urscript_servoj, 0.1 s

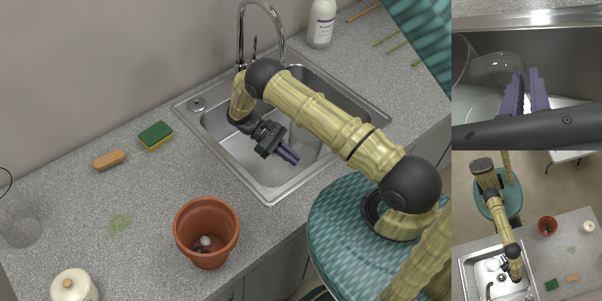R joints -6 81 -12 78 -9 83 -16, 416 -80 880, -84 -32 -44, -35 94 -2, 9. Torso joints 812. Camera -102 558 1911, 51 -37 -78, -61 -79 -2
servoj([-0.1120, 1.4108, -0.2094, 1.3529, -0.1615, 1.4447, -0.2741])
rq_move(233)
set_torso([0.812])

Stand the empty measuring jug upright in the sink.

servoj([-0.1064, 1.4849, -0.2030, 1.2865, -0.1548, 1.4341, -0.2620])
rq_move(255)
